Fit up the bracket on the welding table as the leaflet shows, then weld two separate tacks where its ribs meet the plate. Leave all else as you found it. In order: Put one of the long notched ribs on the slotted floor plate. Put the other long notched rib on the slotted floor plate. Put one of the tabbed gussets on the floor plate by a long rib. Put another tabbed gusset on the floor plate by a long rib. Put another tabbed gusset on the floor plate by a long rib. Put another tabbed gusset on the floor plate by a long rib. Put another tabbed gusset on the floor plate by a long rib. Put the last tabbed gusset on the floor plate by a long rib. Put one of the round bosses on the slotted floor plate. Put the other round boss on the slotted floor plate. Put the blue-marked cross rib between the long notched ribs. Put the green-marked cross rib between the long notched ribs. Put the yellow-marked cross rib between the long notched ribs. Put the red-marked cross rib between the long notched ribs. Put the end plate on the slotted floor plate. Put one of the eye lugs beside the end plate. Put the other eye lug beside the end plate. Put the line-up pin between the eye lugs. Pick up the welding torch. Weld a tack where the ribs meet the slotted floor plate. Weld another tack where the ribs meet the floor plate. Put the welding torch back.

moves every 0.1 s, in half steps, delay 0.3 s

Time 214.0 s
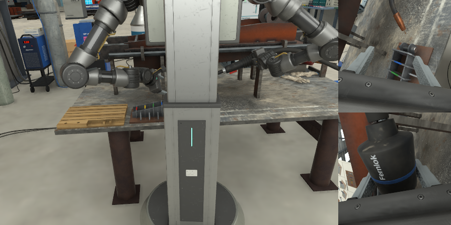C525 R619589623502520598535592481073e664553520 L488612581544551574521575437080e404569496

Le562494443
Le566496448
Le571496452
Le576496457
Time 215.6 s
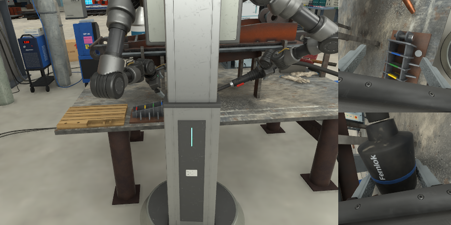C525 R633613629516561577530572437073e667547532 L485616586533571562507564423110e441575479

R501512496467506487500e465532561 L484514530486500511500
R504514496467508490500 L483514534487500513500
R507528496465508493500 L482514541489498514500e540528557
R511546494465508499500 L482514541487498513500e605528548
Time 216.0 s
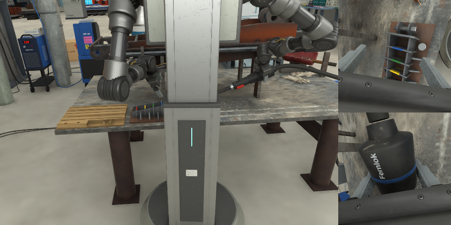C525 R634618630524578558525553419073e666547543 L483619593525580555502556417110e443582490

R517566491465508504500 L482516538487498513500e617524555
R520586491472504511500 L479516538486498514500
R518598493479502516500 L477516545486498514500
R513598493484500518500 L475516548486498514500
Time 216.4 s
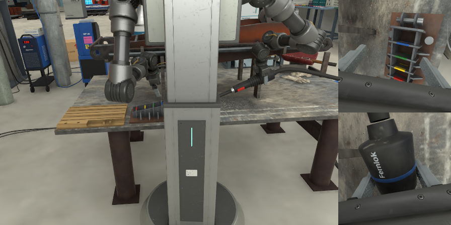C525 R636624629529588539520534408073e657555555 L480621600518586548498549413110e450588502

R508590494489498520500 L479516544487498513500
R506576494492498517500 L484510530490500510500
R503560494496498513500 L492504517494500506500
R499536496499498507500 L497500506
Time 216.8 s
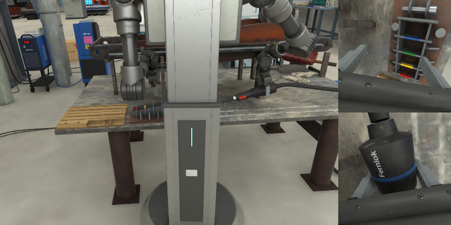C525 R641644628520596520512518402073e651559559 L476625609509591540495540409110e457592517

R499520496
R497506497499498499500 L497500497500500500500
hold
hold
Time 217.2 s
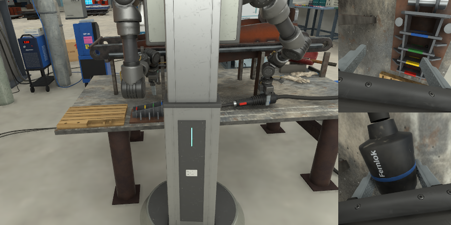C525 R642660628506599515510514401073e646562563 L474627615503594534493534406110e456593524

hold
hold
hold
hold
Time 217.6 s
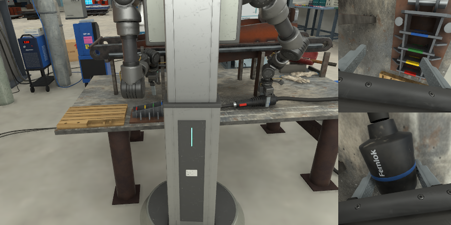C525 R642662628506599514510513401073e645563563 L473627615503594534493534406110e456593524

R496492499
hold
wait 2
R499498499500498500527
hold
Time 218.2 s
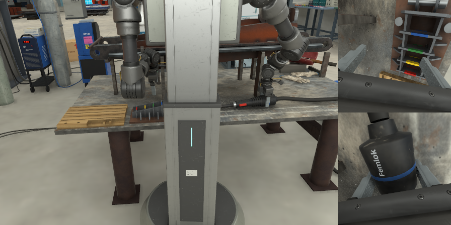C525 R642662628506599514510513401073e645563563 L473627615503594534493534406110e456593524

R499494499
hold
hold
hold
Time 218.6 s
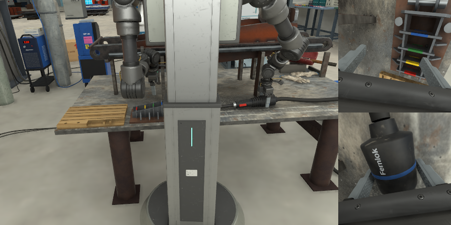C525 R642662628506599514511514401083e645563563 L473627615503594534493534406110e456593524

hold
R500490497
R499476496
R497456494
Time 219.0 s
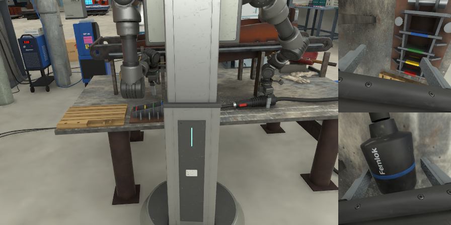C525 R642662628506599514511513402100e645563563 L473627615503594534493534406110e456593524

R497440492
R496430490
R497432489
R497446492
